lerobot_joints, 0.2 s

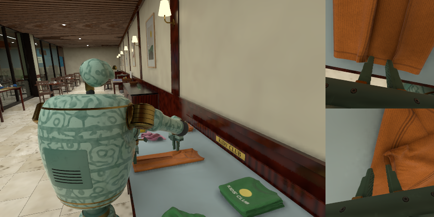R joints 65 33 -61 55 93 -99 86, 586 -331 39, 0 0 -100, -62 -79 0, 26. L joints 63 -1 -86 83 91 -109 53, 382 -76 32, -1 1 -100, -90 -43 0, 26. Torso joints 333. Base. Camera -719 -473 659, 96 17 -23, 17 -99 -3
{"right_j1.pos": 65.2, "right_j2.pos": 32.5, "right_j3.pos": -61.4, "right_j4.pos": 54.5, "right_j5.pos": 92.9, "right_j6.pos": -99.2, "right_j7.pos": 85.6, "right_grip.pos": 24, "left_j1.pos": 62.9, "left_j2.pos": -1.2, "left_j3.pos": -86.3, "left_j4.pos": 82.6, "left_j5.pos": 91.0, "left_j6.pos": -109.2, "left_j7.pos": 53.1, "left_grip.pos": 23, "t1.pos": 333.2, "forward.pos": 0.0, "left.pos": 0.0, "turn_left.pos": 0.0}

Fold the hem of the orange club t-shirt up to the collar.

{"right_j1.pos": 66.2, "right_j2.pos": 34.4, "right_j3.pos": -61.2, "right_j4.pos": 58.7, "right_j5.pos": 95.2, "right_j6.pos": -102.7, "right_j7.pos": 87.5, "right_grip.pos": 25, "left_j1.pos": 65.2, "left_j2.pos": -1.4, "left_j3.pos": -85.9, "left_j4.pos": 83.9, "left_j5.pos": 94.5, "left_j6.pos": -111.8, "left_j7.pos": 55.7, "left_grip.pos": 25, "t1.pos": 333.3, "forward.pos": 0.1, "left.pos": 0.1, "turn_left.pos": 0.0}
